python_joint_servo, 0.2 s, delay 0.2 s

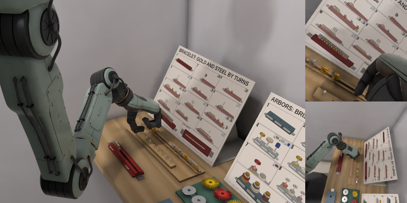R joints -50 6 110 -32 -90 46, 478 321 61, 7 -2 -100, 100 -6 7, 2, tips 22 41 128, 24 72 131, 8 52 89, -14 49 79. Torso joints 650. Camera -12 -724 756, 39 80 -45, 89 -45 -2
arm.servo_j([-0.880, 0.112, 1.918, -0.563, -1.566, 0.801])
arm.gripper.move(0.002)
arm.move_thumb(0.022, 0.041, 0.128)
arm.move_index(0.024, 0.072, 0.131)
arm.move_middle(0.008, 0.052, 0.089)
arm.move_ring(-0.014, 0.049, 0.079)
torso.move(0.650)

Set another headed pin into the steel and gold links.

arm.servo_j([-0.867, 0.111, 1.906, -0.550, -1.540, 0.806])
arm.move_middle(0.008, 0.052, 0.090)
